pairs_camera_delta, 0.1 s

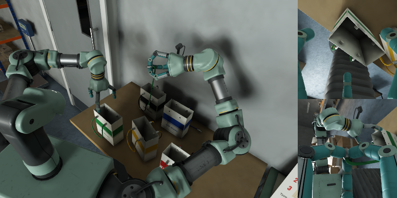R 2 -132 776, -90 0 43, 24 83 50, 7, tips 0 -12 132, 9 5 132, -10 6 132. L -244 7 979, -6 73 68, 87 -29 39, 121, tips 0 69 146, 59 -35 147, -59 -34 147. Base. Camera 1801, 6 -73 -68

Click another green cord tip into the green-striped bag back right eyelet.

R: position x=+1 y=+1 z=-1 rotation rx=+0.0 ry=+0.0 rz=+0.1 grip=-1 thumb thumb_x=+0 thumb_y=+17 thumb_z=-13 index index_x=-22 index_y=-12 index_z=-20 middle middle_x=+22 middle_y=-13 middle_z=-21 | L: position x=+1 y=+0 z=-1 grip=+1 thumb thumb_x=+0 thumb_y=+1 thumb_z=+1 index index_x=+0 index_y=+0 index_z=+0 middle middle_x=+0 middle_y=+0 middle_z=+0 | base forward=-1 left=-27 turn_left=+5.7
